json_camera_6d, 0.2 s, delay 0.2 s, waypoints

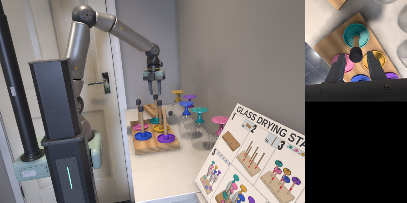R 15 -47 1190, 8 96 29, 93 4 -37, 37. Base. Camera 489, -8 -96 -28
{"arm": {"position": [0.015, -0.047, 1.190], "rotation": [0.360, -0.293, 0.886, 0.930, 0.036, -0.366], "gripper": 0.037}, "base": [0.000, 0.000, 0.000]}

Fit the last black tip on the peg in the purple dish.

{"arm": {"position": [0.044, -0.096, 1.239], "rotation": [0.365, -0.290, 0.884, 0.928, 0.038, -0.371], "gripper": 0.037}, "base": [0.000, 0.000, 0.000]}
